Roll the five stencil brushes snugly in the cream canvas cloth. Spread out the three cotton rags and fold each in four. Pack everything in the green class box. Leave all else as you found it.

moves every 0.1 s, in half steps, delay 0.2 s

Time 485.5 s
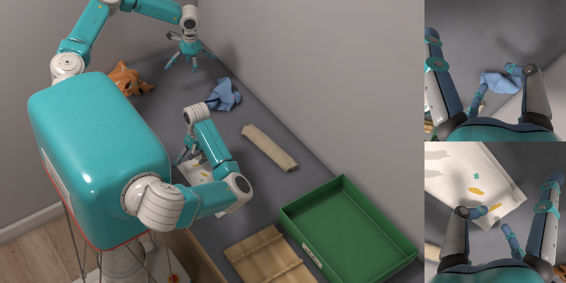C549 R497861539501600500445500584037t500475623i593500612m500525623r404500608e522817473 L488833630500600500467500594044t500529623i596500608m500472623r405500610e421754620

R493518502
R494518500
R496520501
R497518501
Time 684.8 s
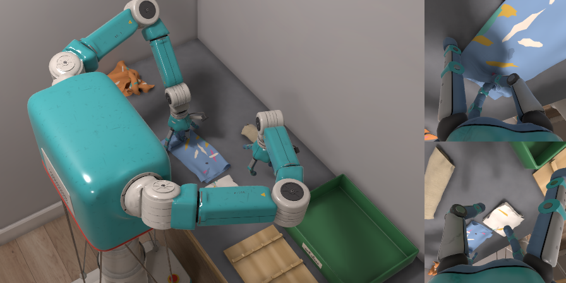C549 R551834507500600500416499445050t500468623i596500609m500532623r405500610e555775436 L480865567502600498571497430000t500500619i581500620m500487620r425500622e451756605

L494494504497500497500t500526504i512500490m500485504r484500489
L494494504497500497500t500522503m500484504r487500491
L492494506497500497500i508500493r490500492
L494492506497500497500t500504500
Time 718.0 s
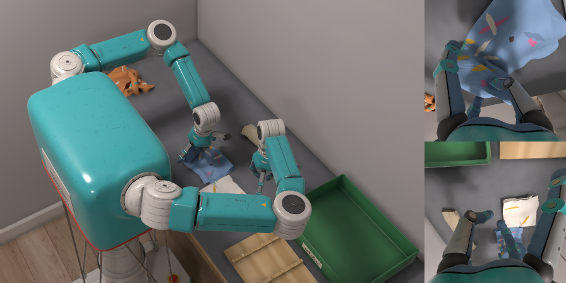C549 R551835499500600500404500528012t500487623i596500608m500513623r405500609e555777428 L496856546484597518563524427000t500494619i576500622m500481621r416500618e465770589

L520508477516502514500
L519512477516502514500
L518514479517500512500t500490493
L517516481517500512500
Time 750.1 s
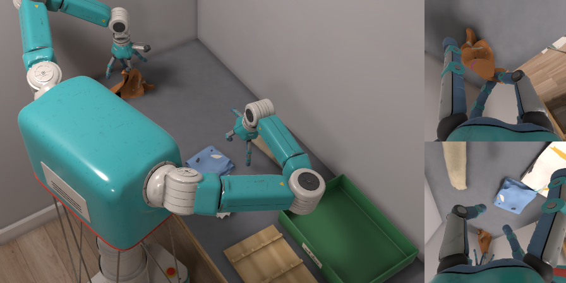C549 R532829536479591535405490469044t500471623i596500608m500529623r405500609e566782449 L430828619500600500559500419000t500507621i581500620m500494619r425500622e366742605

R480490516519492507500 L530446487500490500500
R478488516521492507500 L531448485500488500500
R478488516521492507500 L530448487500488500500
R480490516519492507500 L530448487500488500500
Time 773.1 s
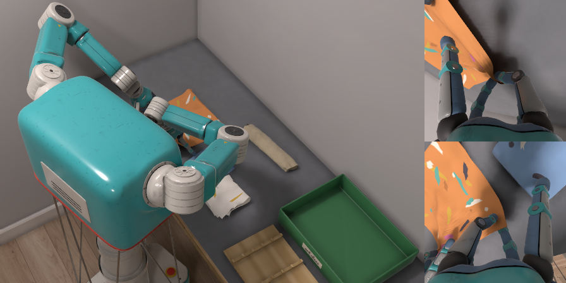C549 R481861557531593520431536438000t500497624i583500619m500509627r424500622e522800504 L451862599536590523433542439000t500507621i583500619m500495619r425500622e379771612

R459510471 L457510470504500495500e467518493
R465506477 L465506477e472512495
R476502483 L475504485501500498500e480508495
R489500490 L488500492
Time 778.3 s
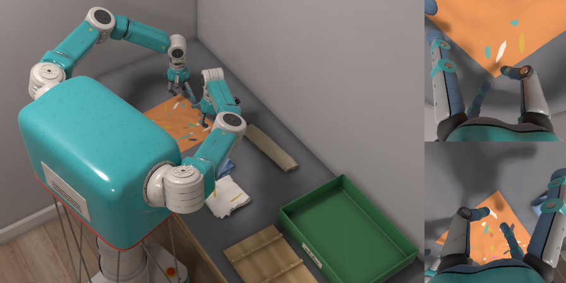C549 R511859580500600500427500432030t500478623i596500608m500522623r406500611e519792509 L477859621500600500427500432029t500521623i593500612m500478623r405500610e413772608

hold
hold
R503504499r498500498 L499504497500498500500
R505512498 L499512496500494500500
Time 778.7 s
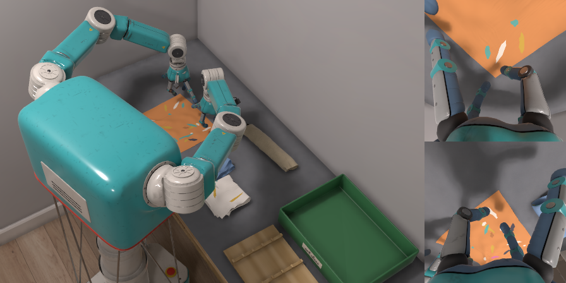C549 R511859580500600500427500432030t500478623i596500608m500522623r406500611e519792510 L477859621500600500427500432029t500521623i593500611m500478623r405500610e413772608

R505518498 L498518493500492500500
R506518500r498500498 L498518493500492500500
R506516500 L498518495500492500500
R504516499 L498516495500492500500
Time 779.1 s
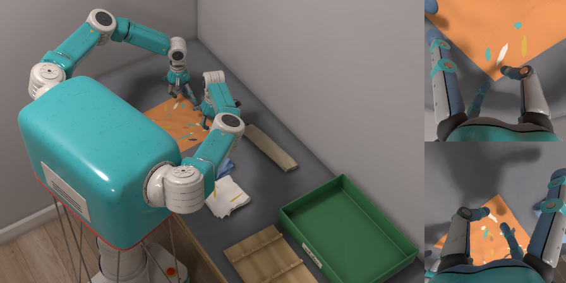C549 R512862580500600500427500432030t500478623i596500608m500522623r407500612e518793510 L477862621500600499430500429029t500521623i593500611m500478623r405500610e414774607

R503518499r498500498 L499516496
R501518498 L499516497
R499516497r498500498 L499516497
R498514499r498500498 L499512497
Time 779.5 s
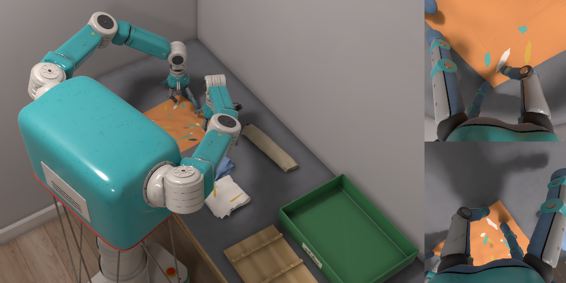C549 R514866580500600500427500432030t500478623i596500608m500522623r408500613e515794510 L477866620500600499433499426029t500521623i593500611m500478623r405500610e415776607

L498506499
R498506499 L498506499500500500500
Rr496500497 Lt500501501
hold
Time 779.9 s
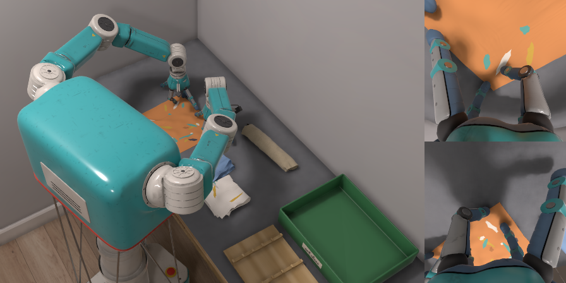C549 R514868580500600500427500432029t500478623i596500608m500522623r410500614e513795511 L476868620500600500433500426029t500521623i593500611m500478623r405500610e415778606

Rt500503500m500497501r494500495 Lt500496499i502500498m500506498r499500499
Rt500504501 Lt500491496i500500499m500514494r502500501
Rt500504500m500499500r497500497 Lt500485493i498500502m500522489r504500503
R500506500t500505500m500502500 Lt500486493i496500503m500519490r505500504
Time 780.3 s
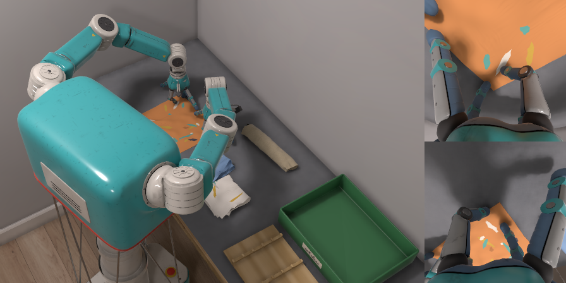C549 R514868580500600500427500431028t500479623i596500608m500521623r406500611e513795511 L476868620500600500433500426026t500520622i593500612m500481622r406500610e415778606

Rt500506500 Lt500491496i496500503m500512494r504500503
Lt500494498i496500503m500507497r503500502
Rt500505500 Lt500494499i496500503m500506498
Rt500506500m500501501 Lt500494498m500507497
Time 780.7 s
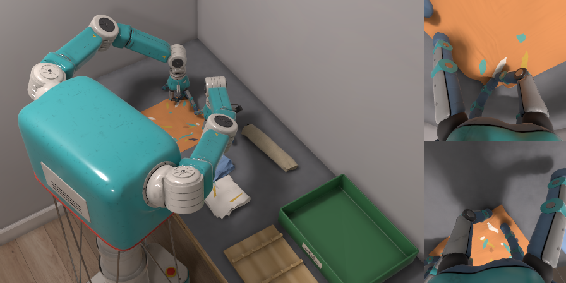C549 R514868580501600500427500432025t500485623i596500608m500523623r406500611e513795511 L476869620500600500433500426000t500508617i588500615m500497615r414500617e415779606

Lt500492497m500509496r499500499
Rt500506500 L500498500t500491496m500511495
Rt500506499m500501500 Lt500491496m500511494
Rt500506499 Lt500490495m500512493r497500498
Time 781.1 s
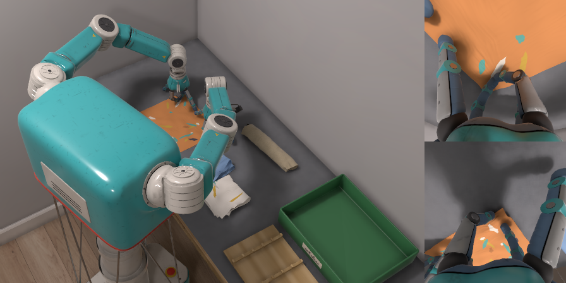C549 R514868580501600500427501432019t500490624i596500608m500523623r407500611e513795511 L476869620500600500433500426000t500506619i585500618m500499616r418500619e415779606

Rt500505500 Lt500498504i512500490m500494506r485500488
Rt500504500m500502501 Lm500495506
Rt500504500 Lt500497502m500497504
R500498500t500502499i500500501m500498500 L500500500t500495500m500502501
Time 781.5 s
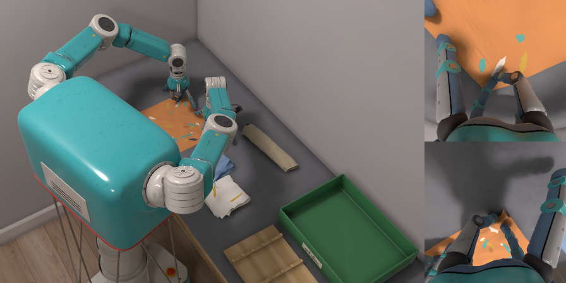C549 R514868580500600500427500432012t500497623i596500608m500523622r407500611e513795511 L476868620500600500433500426000t500505622i588500615m500495621r414500617e415778606

Rt500502498i497500503m500496499r499500499 Lt500495500i505500496m500504501
Rt500502498i495500504m500495499r501500501 Lm500506502
Lt500499499m500507501
Rr501500501 Lt500493497m500510498
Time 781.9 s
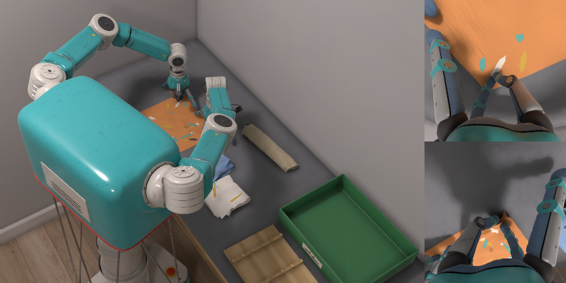C549 R514868580500600500427500432007t500500622i595500610m500521622r407500612e512795511 L477867620500600500433500426000t500503625i594500611m500494624r408500612e415778606

Rt500505497m500493497 L499504497t500485491i499500501m500515489r498500498
Rt500510493i501500499m500485492r502500501 L497500497t500478486i496500503m500523481r501500500
Rt500512492i499500500m500481490r504500503 L499496497500502500500t500477484i493500505m500527478r503500502
Ri499500501m500482490r504500503 L500490500500504500500t500478485i495500504m500527479r504500503
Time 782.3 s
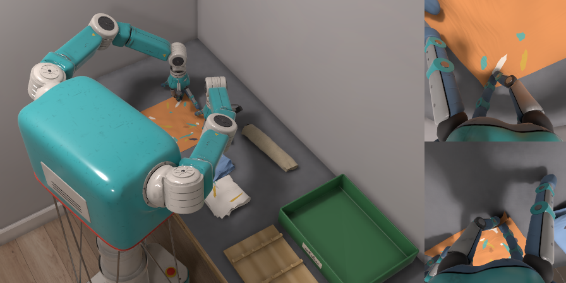C549 R514868580500600500427500432000t500503620i588500615m500517621r408500613e512795511 L477867620500600500433500426000t500505625i595500610m500497626r408500613e415778606

Rt500511492i499500500r506500504 L500488500t500479486i495500504r502500502
Li494500504r501500501
Rt500511492i500500499r504500503 Lm500528479
Ri495500503r504500503 Li494500504
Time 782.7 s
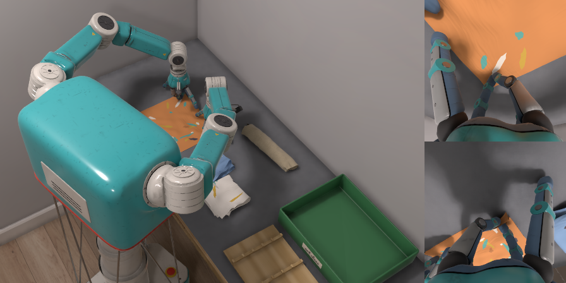C549 R514868580500600500427500432000t500504620i585500618m500516621r414500617e512795511 L477866620500600500432500427000t500502624i589500615m500495625r414500617e415777607

Ri494500503r503500502 Lt500499499i495500503m500502498
Ri494500503r499500500 Lt500501499i502500499r495500496
Ri495500502 Lt500501499i508500495m500502498r493500494
Ri496500502 Lt500502499m500501498
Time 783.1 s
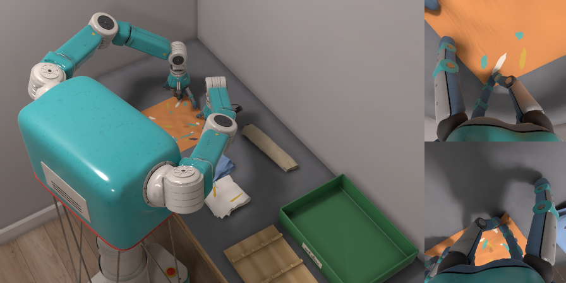C549 R514868580500600500427500432000t500504620i580500620m500516621r418500620e512795511 L477866620500600500432500427000t500503624i582500619m500494626r414500617e415777607

Rr499500499 L502498501500502500500t500508500i506500495m500494499r494500495
Rr501500501 L504498501500504500500t500515500i505500496m500486499r495500496
Rr502500501 L504498501500504500500t500515499m500484499r496500497
L504498501500504500500i504500496r496500497
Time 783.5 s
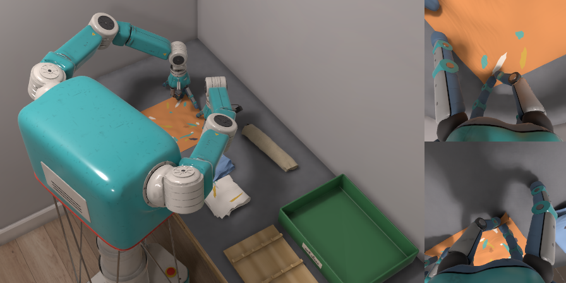C549 R514868580500600500427500432000t500504620i576500622m500516621r416500618e512795511 L477866621500600500431500428004t500509624i590500614m500492624r411500615e415777607

Rr501500500 L504498501500504500500i503500497m500494500
Rr502500501 L504498501500506500500t500501500i503500497r497500497
Rr503500501 L504498501i505500496r497500497
Rr503500502 L504498501500504500500r497500497
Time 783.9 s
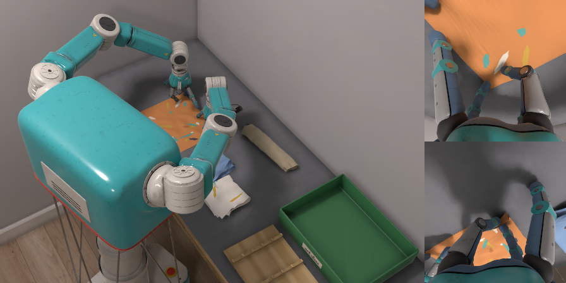C549 R514868580500600500427500432000t500504620i575500622m500516621r418500619e512795511 L478866621500600500429500430030t500522623i591500613m500479623r407500612e416778606

Rr503500501 Lr494500495
Rr503500501 L500498500
Rr502500501 L500498500r497500497
Rr502500501 Lr498500498
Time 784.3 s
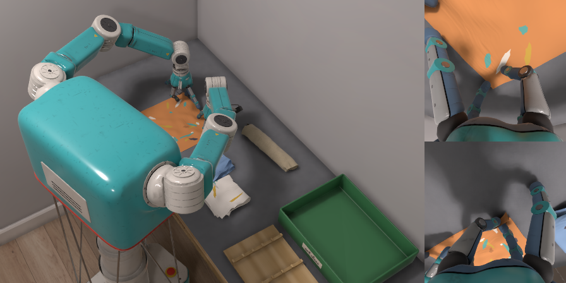C549 R514868580500600500427500432000t500504620i575500622m500516621r422500621e512795511 L479866622500600499427499432030t500522623i595500609m500479623r406500611e417778606

hold
Lr498500498
L499500497r497500497
L499506497
L498512499
L500514500
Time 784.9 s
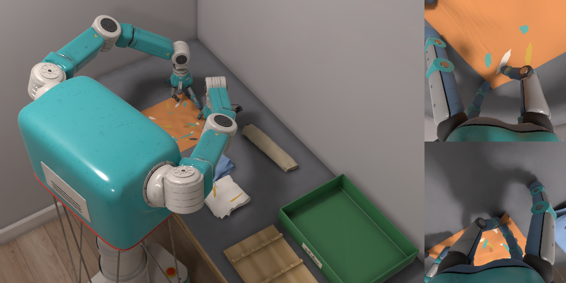C549 R514868580500600500427500432000t500504620i575500622m500516621r424500622e512795511 L479866622500600499427499432030t500522623i596500609m500479623r406500610e418779605

L499514497
hold
Lm500498501
hold
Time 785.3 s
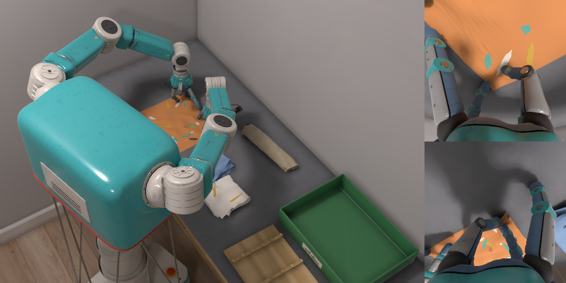C549 R514868580500600500427500432000t500504620i575500622m500516621r424500622e512795511 L479868622500600500427500432029t500522623i596500609m500479622r406500610e418780605

hold
L499508497t500499501
L497502497
L497498497
L499494497m500498501
L497496497
L497500497
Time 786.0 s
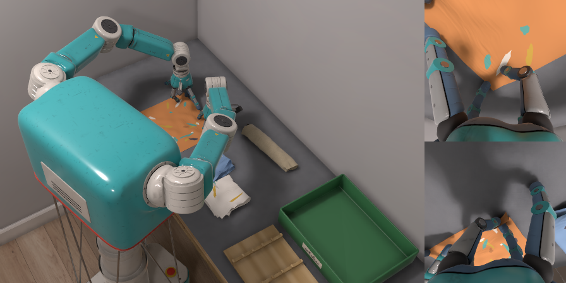C549 R514868580500600500427500432000t500504620i575500622m500516621r424500622e512795511 L479867622500600499427499432029t500521623i596500609m500478623r406500610e418779605

L497504497m500501500
L497508497m500501500
hold
Lt500501500
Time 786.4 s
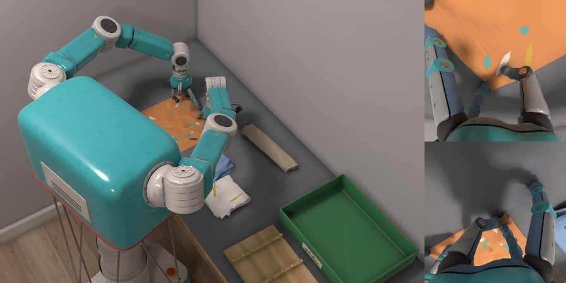C549 R514868580500600500427500432000t500504620i575500622m500516621r424500622e512795511 L479867621500600500427500432030t500521624i596500609m500477623r406500610e417779605

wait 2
Lt500495500m500506500r498500498
Lm500505500
Lt500494500m500501500
Lt500494500
Lt500496498m500507498r498500498
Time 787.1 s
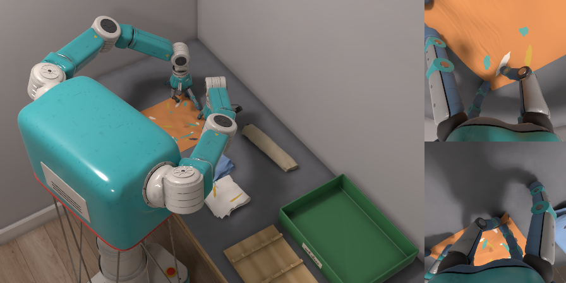C549 R514868580500600500427500432000t500504620i575500622m500516621r424500622e512795511 L479867621500600500427500432027t500519624i596500609m500479624r406500610e417779605

Lt500490495i498500502m500517493r501500500
Lt500485491i495500504m500525487r503500502
Lt500486492i493500506m500521488r504500503
Lm500513493r504500503
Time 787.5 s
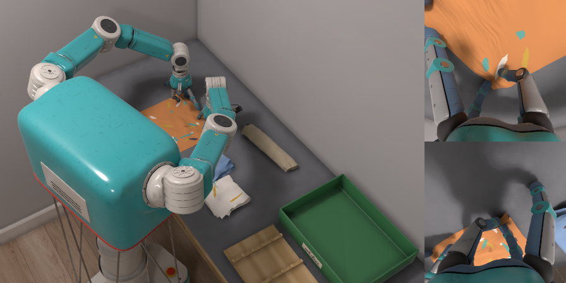C549 R514868580500600500427500432000t500504620i575500622m500516621r424500622e512795511 L479868621500600500427500432016t500514622i596500609m500484622r407500611e417780605

Lt500492496i495500504r502500502
Li495500503r501500501
Lt500491495i496500503m500512493
Lt500490495r501500500
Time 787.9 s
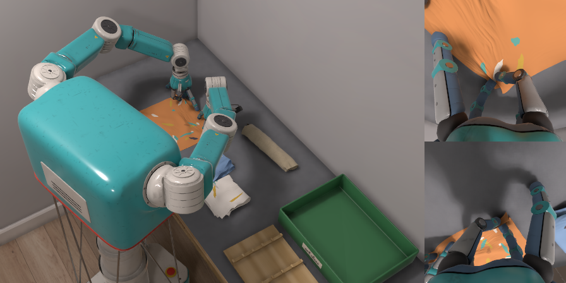C549 R514868580500600500427500432000t500504620i575500622m500516621r424500622e512795511 L479869621500600499427499432000t500508619i589500615m500494617r414500617e418780605

Lt500489494i496500502m500513492
Li499500501
Li499500500
Li498500501
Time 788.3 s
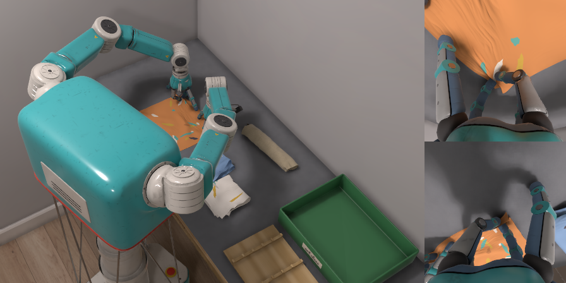C549 R514868580500600500427500432000t500504620i575500622m500516621r424500622e512795511 L479868621500600499427499432000t500508620i583500618m500494618r418500619e418780605

L500500500i498500501
Li496500502
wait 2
Li497500501
Li497500501
Li497500501
Li497500501
R500494500503500497500 L500496500i498500501
R502486501505500493500 L503486503
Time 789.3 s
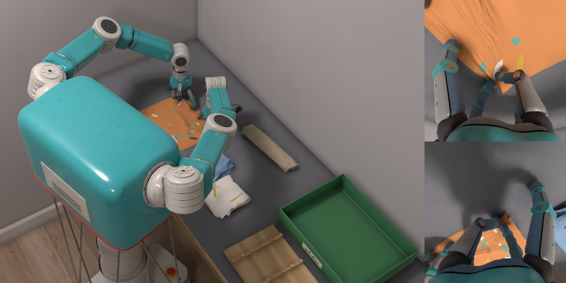C549 R514868580500600500427500432000t500504620i575500622m500516621r424500622e512795511 L479868621500600499427499432000t500508620i577500621m500494618r419500620e418780605

R508484503505502493500 L509482505
R511486506507502492500 L514482509m500514491
R514488509507500492500 L518486510
R516490510505500493500 L521488512
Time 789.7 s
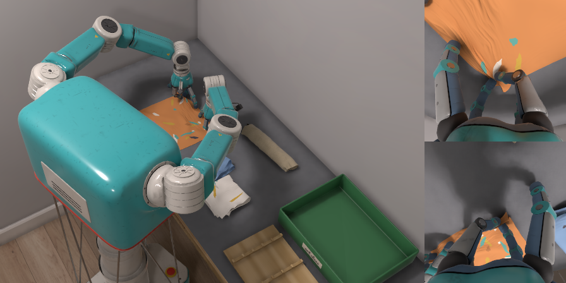C549 R515866581504600503427505432000t500504620i575500622m500516621r424500622e515795510 L480866622500600499427499432000t500507620i575500622m500494618r419500620e418779605

R518492510505500493500 L521490514
R515492512505500491500 L519490513
R516492510505500491500 L518490510
R512494508505500493500 L516490510
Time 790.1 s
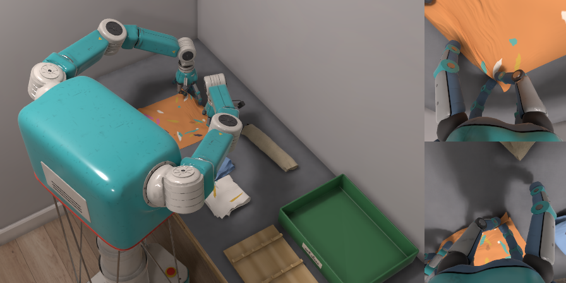C549 R519864584511599507427513432000t500504620i575500622m500516621r424500622e516793510 L485864626500600499427499432000t500507620i575500622m500494618r419500620e424781602

R509494505 L511492506
hold
hold
R499498497
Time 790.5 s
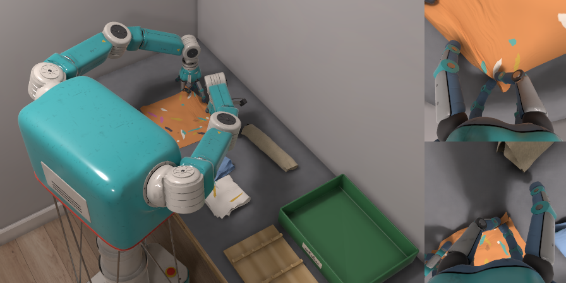C549 R521864585514599509428517433000t500504620i575500622m500516621r424500622e515793511 L488863627500600499427499432000t500507620i575500622m500494618r419500620e427782600

hold
R499492497 L496492499503500499500
R495480496 L495482496503500497500
R488470492501500498500 L489470494504502495500
R481462487 L482462490504502495500
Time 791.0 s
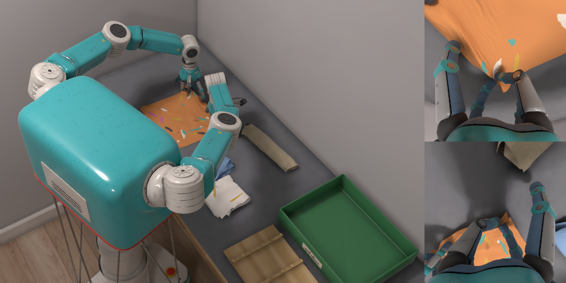C549 R521863585514599509428516433000t500504620i575500622m500516621r424500622e516793510 L487862627500600500427501432000t500507620i575500622m500494618r419500620e426781601

R476460483503502499500 L477460488504502495500
R470462481 L472464484502502494500
R465468477501502498500 L467468480503502492500
R460472476501502498500 L461474478505502493500
